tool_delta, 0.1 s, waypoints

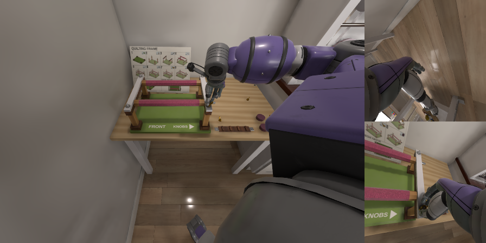R 121 366 429, -9 98 -15, 49 18 85, 18, tips 15 30 124, 24 63 125, 6 63 125, -10 41 66. L -11 842 -447, 92 40 -7, 33 -64 69, 96, tips 15 12 123, 21 -106 124, 4 -106 125, -13 -107 122. Base. Head -40 50. Camera 1325, 0 76 65, 100 0 0

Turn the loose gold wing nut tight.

R499494486500486425498t501503499i500499500m500500500r500500500 L499501500500500500500 B500500500 E505500
